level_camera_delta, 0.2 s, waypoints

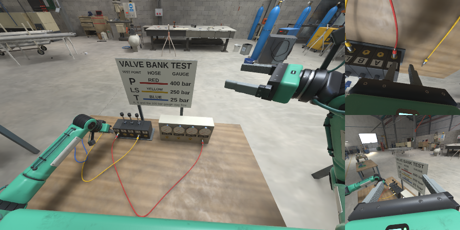R 188 141 316, -74 13 66, 65 -8 75, 110. L -419 596 480, 3 89 46, -100 -1 10, 34. Base. Camera 705, 0 68 73, 100 0 0

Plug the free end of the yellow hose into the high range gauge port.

R500500500 L451504515495499502500 B500500500
